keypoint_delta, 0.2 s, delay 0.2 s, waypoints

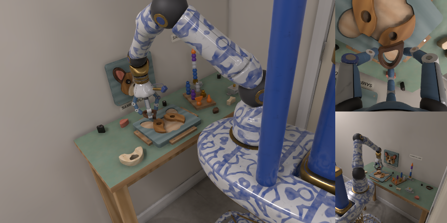R -149 539 884, 1 100 0, -73 1 -68, 60, tips 0 -39 146, 33 19 146, -32 18 146. Base. Camera 622, -6 52 85, 99 12 0

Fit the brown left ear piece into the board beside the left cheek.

R482528499487501491511500508t500508498i493494498m506495498 B500500500
